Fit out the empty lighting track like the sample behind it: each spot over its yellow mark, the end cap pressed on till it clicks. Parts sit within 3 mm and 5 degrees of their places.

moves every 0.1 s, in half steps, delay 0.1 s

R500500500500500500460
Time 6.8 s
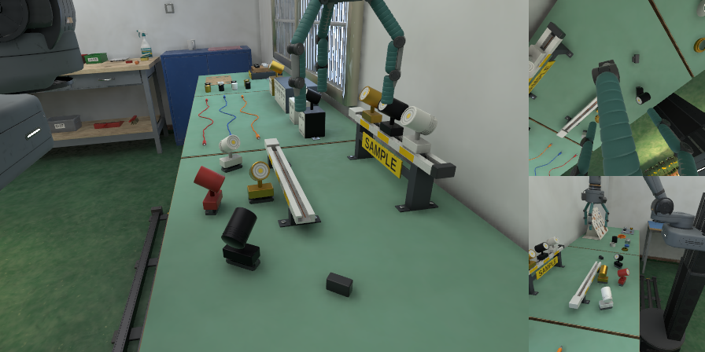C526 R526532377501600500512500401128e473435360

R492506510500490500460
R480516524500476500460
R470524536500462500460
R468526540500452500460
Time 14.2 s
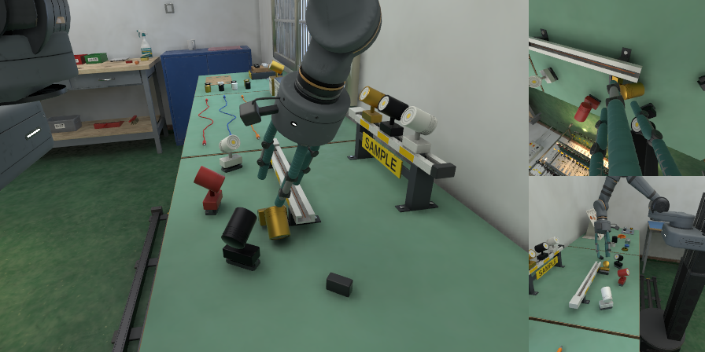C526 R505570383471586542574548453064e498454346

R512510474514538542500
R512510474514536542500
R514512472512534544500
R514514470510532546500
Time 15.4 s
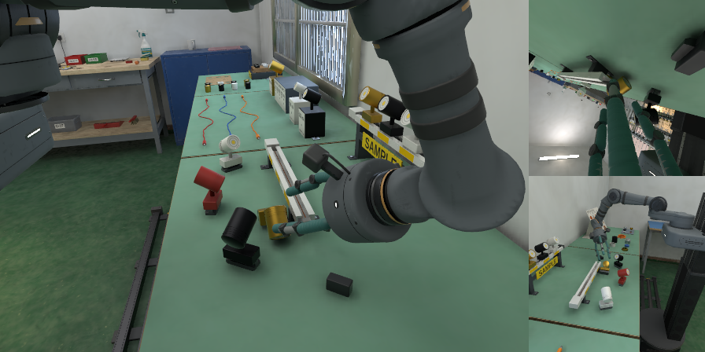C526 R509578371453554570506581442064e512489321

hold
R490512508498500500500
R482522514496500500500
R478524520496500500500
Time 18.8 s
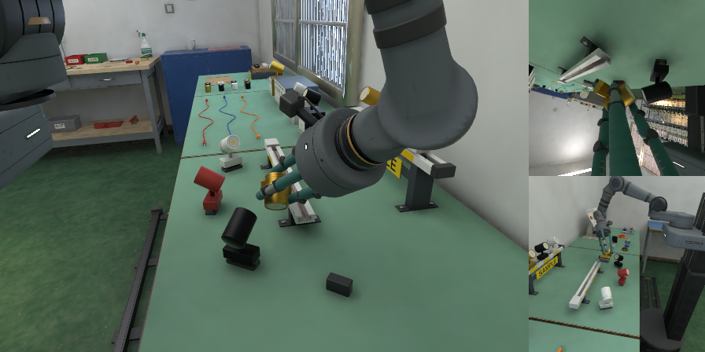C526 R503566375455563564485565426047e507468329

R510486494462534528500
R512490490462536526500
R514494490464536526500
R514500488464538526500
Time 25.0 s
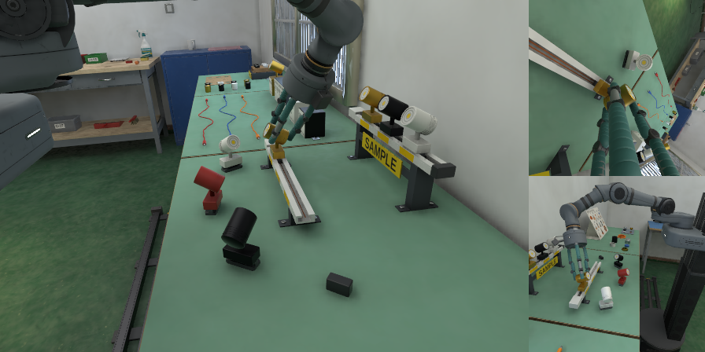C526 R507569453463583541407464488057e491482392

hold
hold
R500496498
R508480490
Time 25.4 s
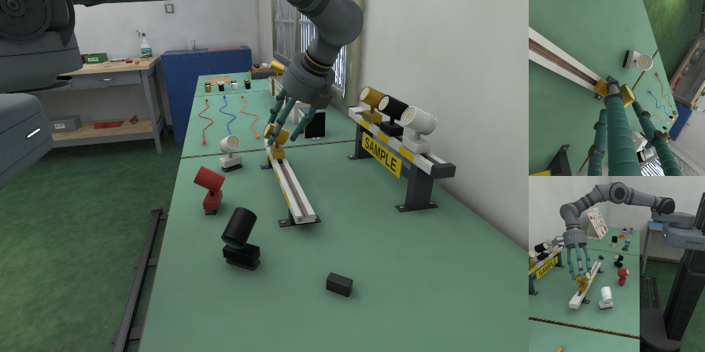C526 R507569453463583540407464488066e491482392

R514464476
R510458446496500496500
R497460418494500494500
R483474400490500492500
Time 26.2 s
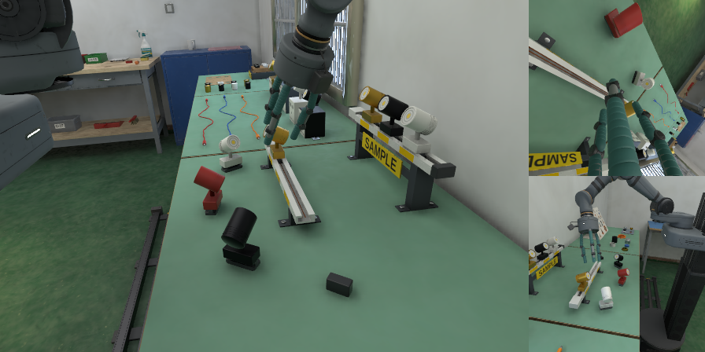C526 R504559425472590532404473492066e486454378

R467502388478498482500
R467502390478498484500
R465500390478498484500
R467500390478498484500
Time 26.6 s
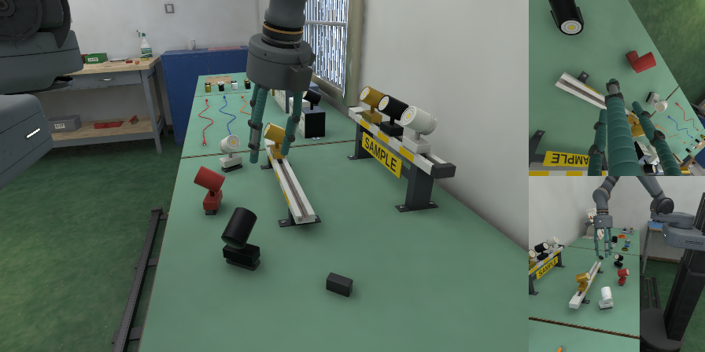C526 R496559398486597518401486494066e474438368

R467500392480498484500
R469502398482498486500
R473502408484498490500
R478504424488498494500
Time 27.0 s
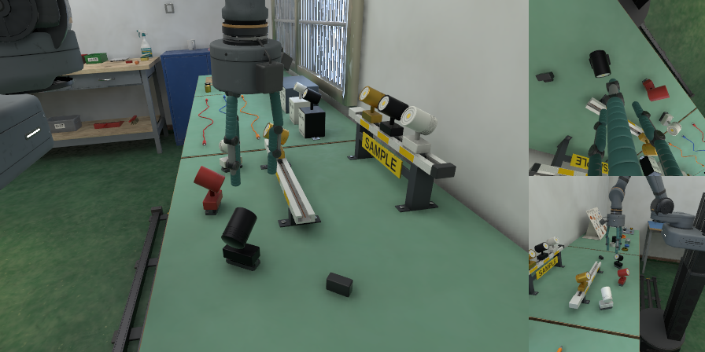C526 R489559376497600505400497495066e466431360

R484508442492500496500
R488516460494500498500e498504502
R490518474e500510512
R492512488e500508510
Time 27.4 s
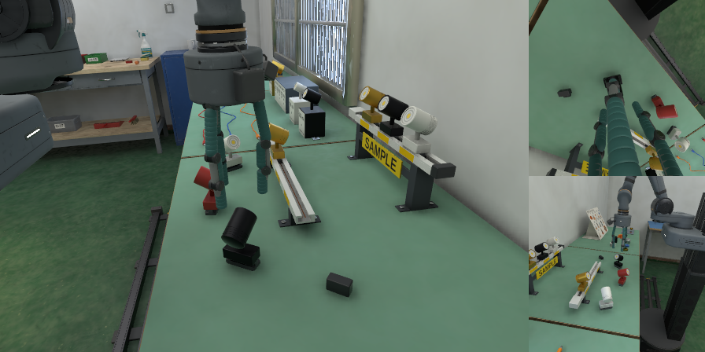C526 R486561364500600501400500494066e465432359

R498506494
hold
hold
hold
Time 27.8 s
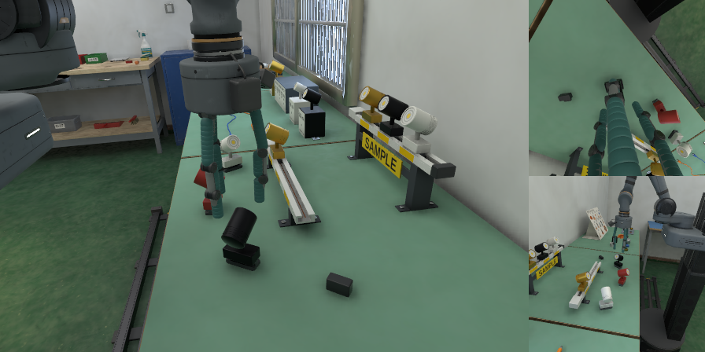C526 R485562363500600500400500494066e466432359

hold
hold
hold
R502520500
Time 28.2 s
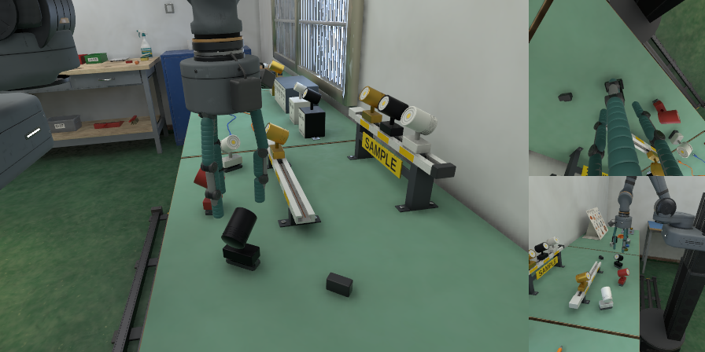C526 R485562363500600500400500494066e466432359

R502540500e530530512
R502552500500502500500e534542514
R500554500e532544512
R500546500e528538510
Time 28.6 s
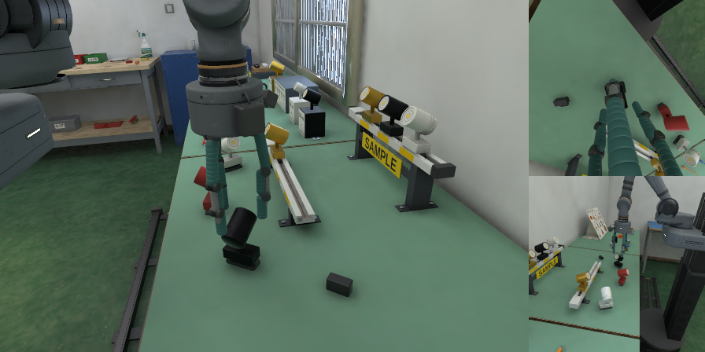C526 R486573363499600500400499495066e473441362

R500532500500500498500e516528506
R500514500e506514504
R500504500e500504502
Re498500502
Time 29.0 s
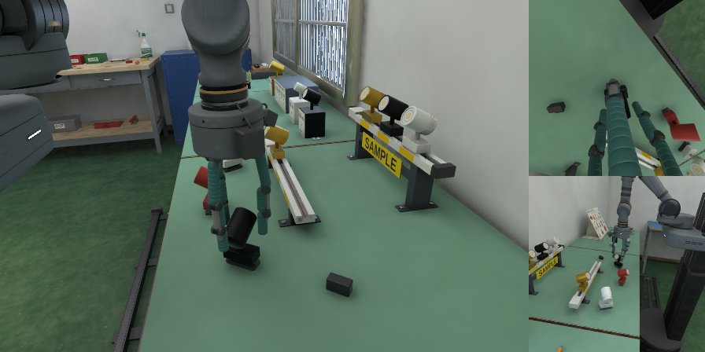C526 R486577363500600500400500495066e476444362

hold
hold
R500500500500500500460
R500500500500500500460
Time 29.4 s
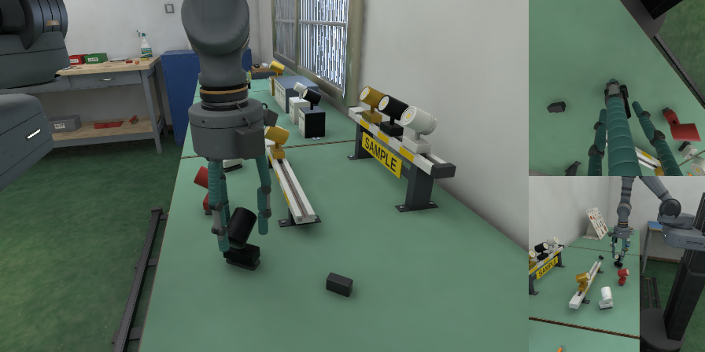C526 R486577363500600500400500495064e475445362

R500500500500500500460
R500500500500500500460
R500500500500500500460
R500500500500500500490
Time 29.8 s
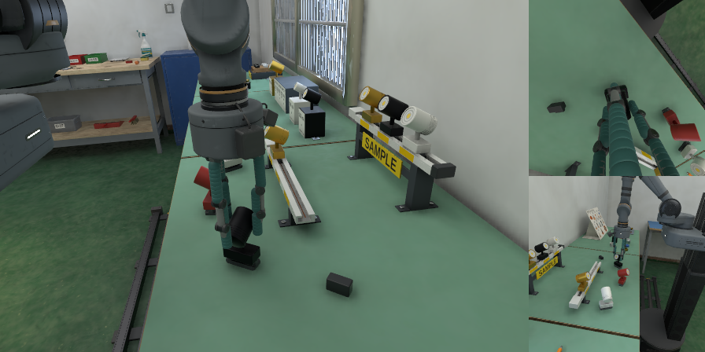C526 R486577363500600500400500495048e475445362

R500500500500500500490
R500500500500500500490
R500496500
R502478500
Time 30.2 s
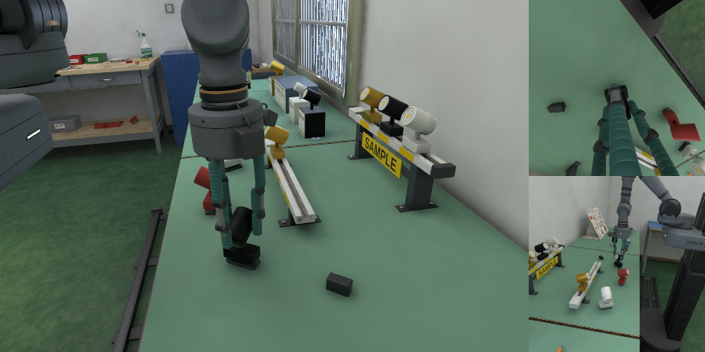C526 R486577363500600500400500495047e475444362

R508460500500498500500e458472500
R524458504500484500500e458476504
R536464506500468500500
R540480504500454500500
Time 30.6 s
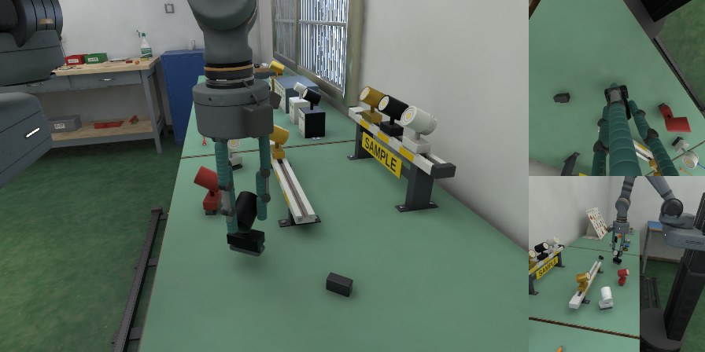C526 R489569363500600500401500487047e469440363

R536494502500444500500
R528500502502442500500
R524500504502442498500
R522500504502442498500
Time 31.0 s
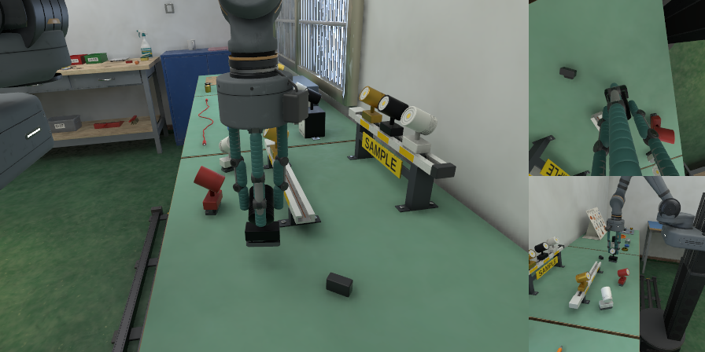C526 R497568364500600500418500443047e472440362

R522500502500442500500
R520500502500442500500
R520500504502442500500
R522498502502442500500
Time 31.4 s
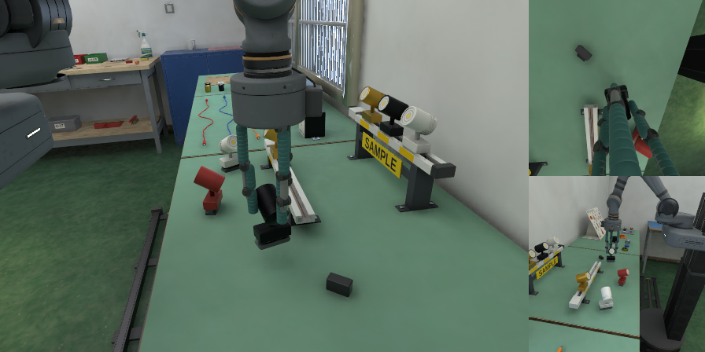C526 R501568365500600500451500413047e475441362

R520498502500442500500
R520500502500442500500
R520500504502442500500
R522500502502440500500
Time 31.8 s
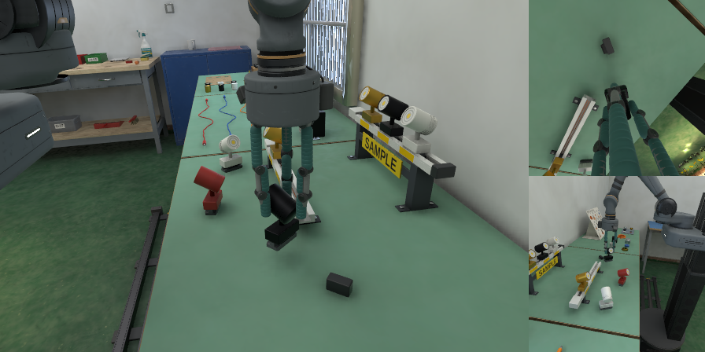C526 R505568365500600500487500401047e478441361

R522498502502442498500
R524498502500442500500
R526500504500444500500
R526500504500446500500
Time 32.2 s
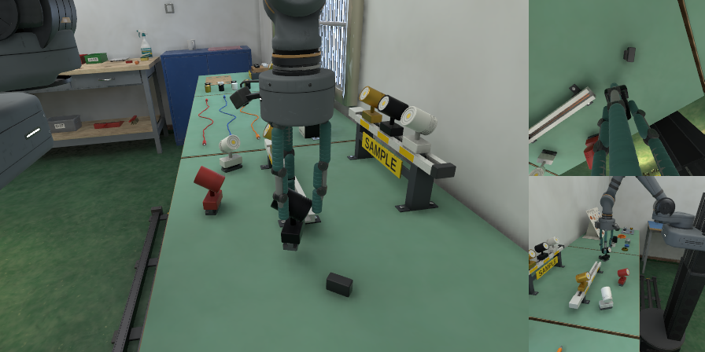C526 R511568366500600500531500405047e481442361

R528500504502450498500
R530498504502464500500
R530498508500480500500
R520500514
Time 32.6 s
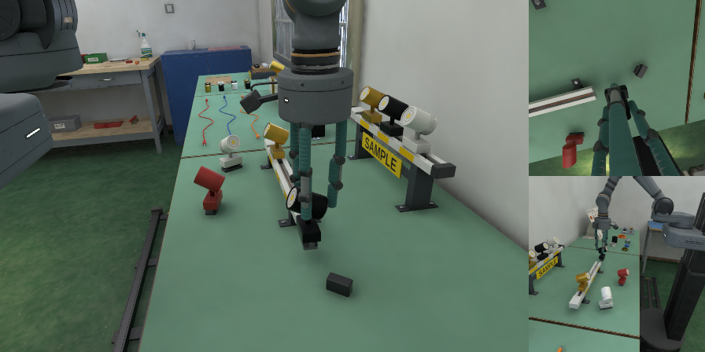C526 R518568367500600500561500420047e485445360

R508500518500498498500
R502498514
R500498506
hold
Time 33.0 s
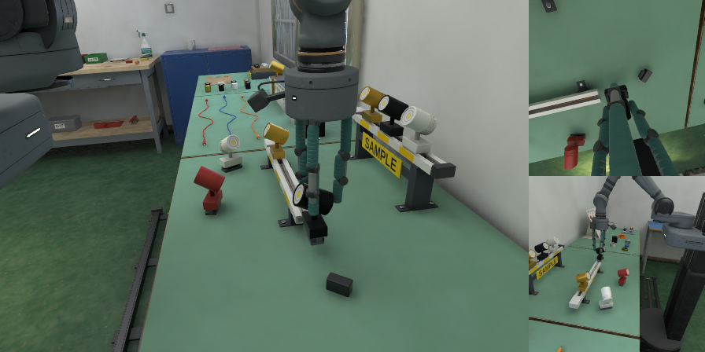C526 R519568370501600500561500421047e485446362

hold
hold
hold
hold
R496500510500500504500
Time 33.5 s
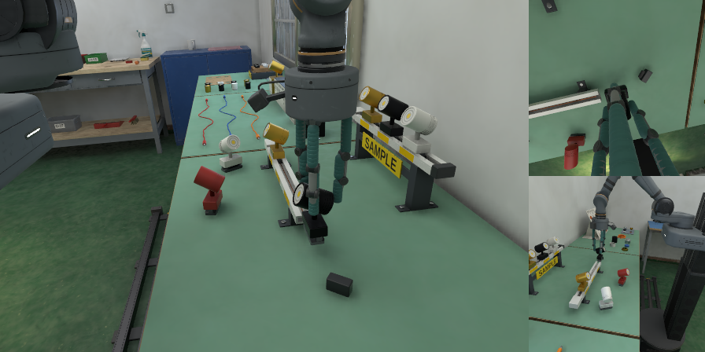C526 R519568370501600500561500421047e485446362

R494500520498500504500
R494500524498498502500
R494500522
R496500518
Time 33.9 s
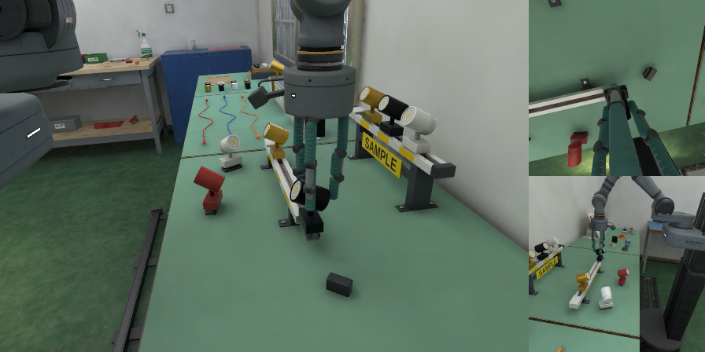C526 R518569374499600499562500422047e485447364

R498498518
R496498530
R494498548
R490500568
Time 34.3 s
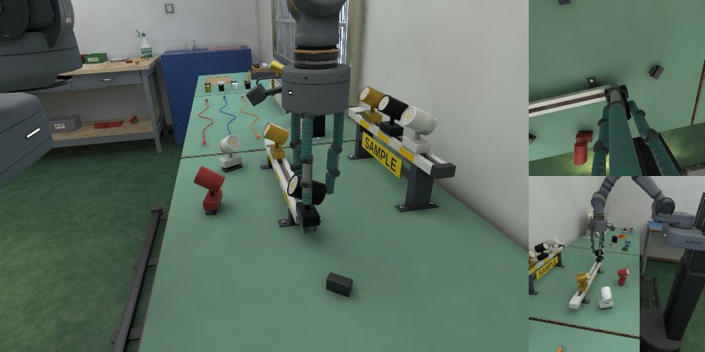C526 R517568381499600499562500422047e484448369

R489500582
R487500594
R487498600
R487498602
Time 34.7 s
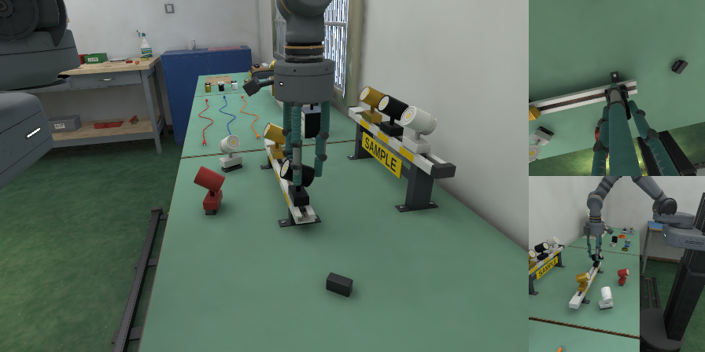C526 R514569398498600499562500421047e481450379

R487498602
R489500594
R491500582
R492498562
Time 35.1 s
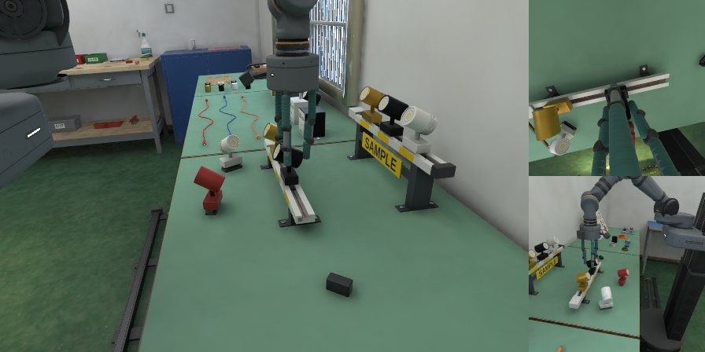C526 R512569420498600499562500421047e477456392

R494498544
R498498524
R498500510
R500500504
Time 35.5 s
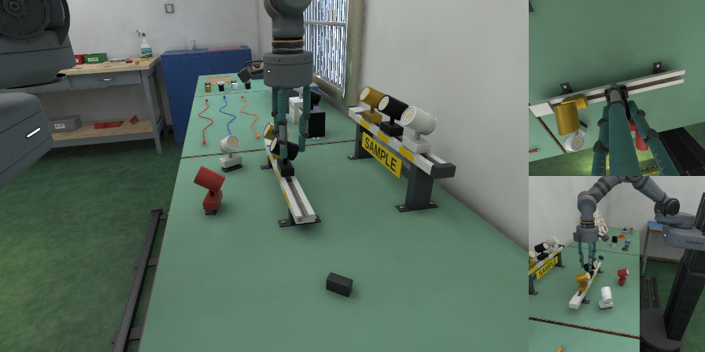C526 R510569428499600499562500421047e475459398

hold
hold
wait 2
R500498500500500500519
hold
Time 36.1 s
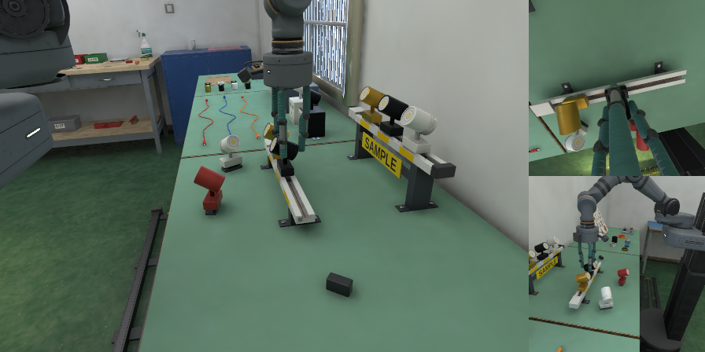C526 R510569429499600500562501422047e475459398

hold
hold
hold
hold
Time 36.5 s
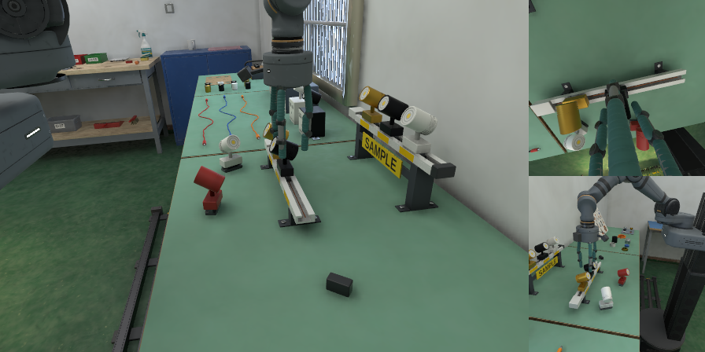C526 R510568429499600500562501422066e475459398

R500490500
R500468500
R490452510500492500500
R472444526500476500500
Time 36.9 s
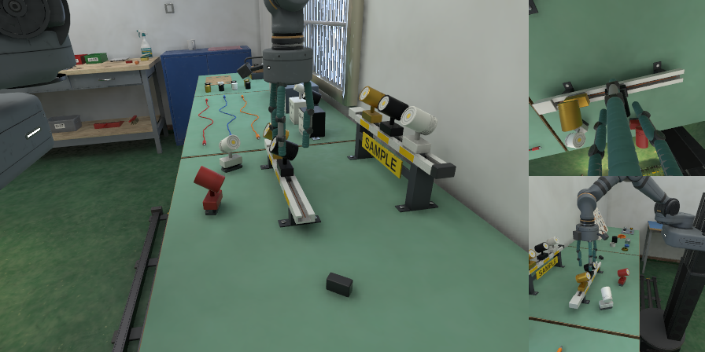C526 R510564429499600500563501422066e473456397

R460456536500460500500
R458476538500448500500
R462492536500444502500
R466496534500442502500
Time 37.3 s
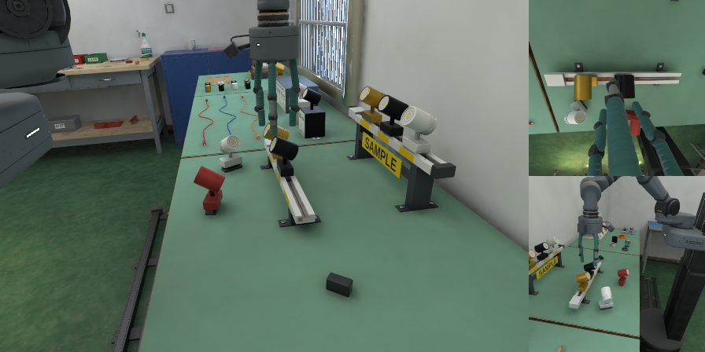C526 R502556437499600499584500446066e467453400

R468496530502442500500
R466496530502442500500
R468496528502442500500
R472496528500442500500
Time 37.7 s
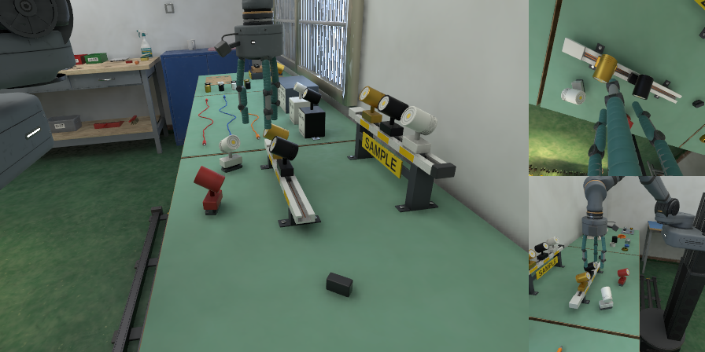C526 R495555443499600500599501487066e463453403

R472496528500442502500
R470498528502442502500
R470498526502442500500
R470496528500442500500
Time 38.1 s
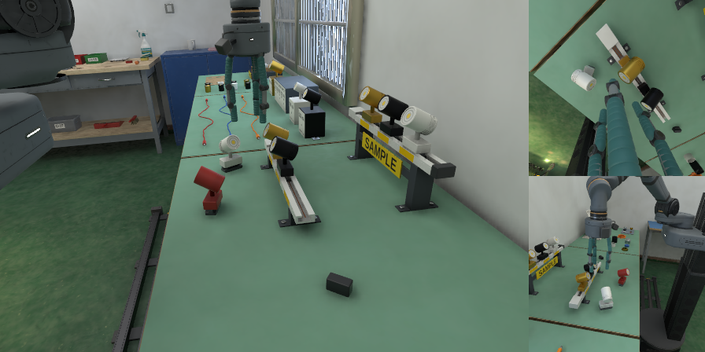C526 R488554450499600500595501532066e460453406

R468496530500442500500
R466496532502442500500
R466498532502444500500
R464502534500446500500
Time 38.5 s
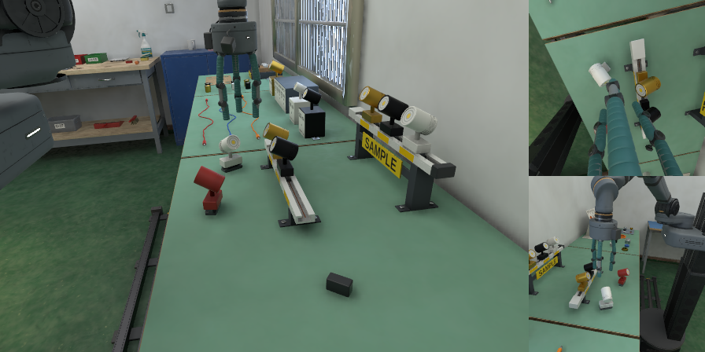C526 R481554456500600500572500569066e455455410

R464514534500452500500
R466526532500462500500
R476532524502476500500
R486532514502490500500
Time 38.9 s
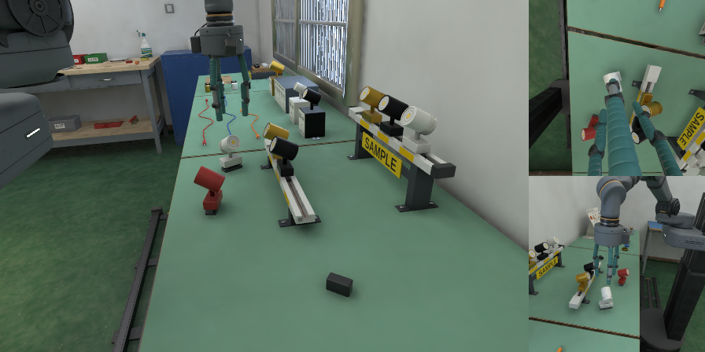C526 R475556463500600499547500588066e452458414

R494526506
R498514502
R500506500
hold
